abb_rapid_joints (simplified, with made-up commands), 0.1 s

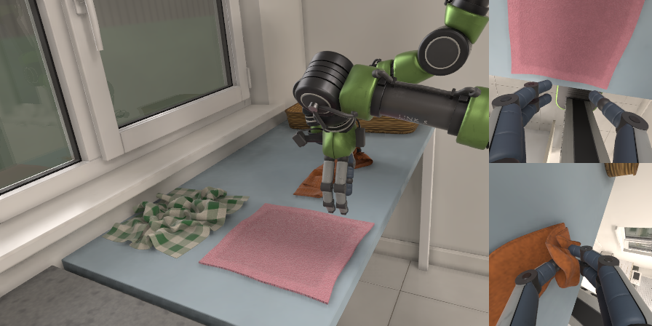R joints 0 18 65 -6 -90 140, 475 -302 825, -58 -50 -65, -49 -42 76, 0, tips 0 -10 145, 12 5 147, -12 4 148. L joints 0 -18 120 40 -97 102, 352 149 897, 0 0 -100, 8 -100 0, 56, tips 0 37 146, 12 -36 146, -12 -36 147. Torso joints 709. Base. Camera 126 782 1231, 53 -77 -35, -84 -53 -12
T_ROB_R: MoveAbsJ [0.0,18.0,64.5,-6.4,-89.8,139.7], v10, fine, tool0;
T_ROB_R: g_MoveTo 0.0;
T_ROB_R: Set_thumb [0.0,-9.5,145.3];
T_ROB_R: Set_index [11.5,5.0,147.0];
T_ROB_R: Set_middle [-11.5,4.2,147.7];
T_ROB_L: MoveAbsJ [-0.5,-17.6,120.4,39.9,-96.8,101.9], v10, fine, tool0;
T_ROB_L: g_MoveTo 55.6;
T_ROB_L: Set_thumb [0.0,36.8,145.5];
T_ROB_L: Set_index [11.5,-35.7,146.5];
T_ROB_L: Set_middle [-11.5,-36.1,146.6];
Set_torso [709.4];
Set_base [0.0,0.0,0.0];

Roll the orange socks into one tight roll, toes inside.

T_ROB_R: MoveAbsJ [-0.3,18.7,62.4,-6.7,-88.4,139.9], v100, fine, tool0;
T_ROB_R: Set_thumb [0.0,14.6,131.3];
T_ROB_R: Set_index [11.5,-14.6,136.4];
T_ROB_R: Set_middle [-11.5,-16.5,136.2];
T_ROB_L: MoveAbsJ [-0.4,-17.6,120.4,40.0,-96.8,101.9], v10, fine, tool0;
T_ROB_L: g_MoveTo 56.1;
T_ROB_L: Set_thumb [0.0,36.5,145.6];
Set_base [-0.1,0.0,0.0];
